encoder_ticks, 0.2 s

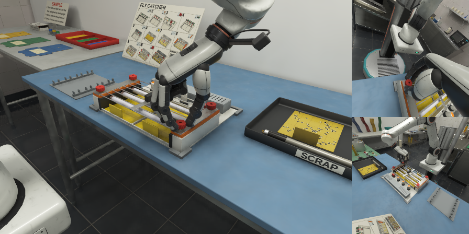R joints 25 25 92 -34 124 152, 460 -166 83, -1 -1 -100, -75 66 0, 18, tips 20 46 176, 34 85 178, 9 86 177, -14 61 79, -31 59 72. Torso joints 416. Base. Camera 77 -471 380, 66 55 -50, 65 -76 1
2327,2329,3092,1665,3456,3779,18,20,46,176,34,85,178,9,86,177,-14,61,79,-31,59,72,416,0,0,2048

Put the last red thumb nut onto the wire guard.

2331,2327,3095,1672,3453,3777,3,24,63,171,32,76,175,9,79,175,-14,61,79,-31,59,73,416,0,0,2048
